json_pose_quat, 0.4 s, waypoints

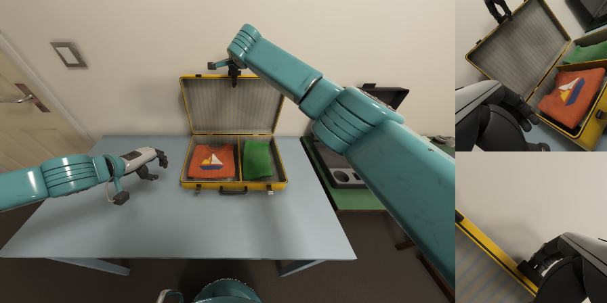R 759 -18 363, 44 1 -90, 90 2 44, 56, tips 15 11 124, 20 82 125, 4 82 125. L 451 228 178, 24 -10 -97, -89 38 -26, 28, tips 15 -25 124, 21 -68 125, 4 -69 125. Base. Head 1 46. Camera 151 1 579, 70 1 -72, 1 -100 0
{"right": {"position": [0.759, -0.018, 0.363], "rotation": [0.157, 0.682, 0.696, 0.162], "gripper": 0.056, "thumb": [0.015, 0.011, 0.124], "index": [0.020, 0.082, 0.125], "middle": [0.004, 0.082, 0.125]}, "left": {"position": [0.451, 0.228, 0.178], "rotation": [0.073, -0.547, 0.827, -0.108], "gripper": 0.028, "thumb": [0.015, -0.025, 0.124], "index": [0.021, -0.068, 0.125], "middle": [0.004, -0.069, 0.125]}, "base": [0.000, 0.000, 0.000], "head": [0.009, 0.801]}

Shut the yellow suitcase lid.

{"right": {"position": [0.756, -0.018, 0.364], "rotation": [0.151, 0.683, 0.697, 0.157], "gripper": 0.046, "thumb": [0.015, 0.016, 0.124], "index": [0.021, 0.078, 0.125], "middle": [0.004, 0.077, 0.125]}, "left": {"position": [0.451, 0.228, 0.177]}, "head": [0.009, 0.803]}
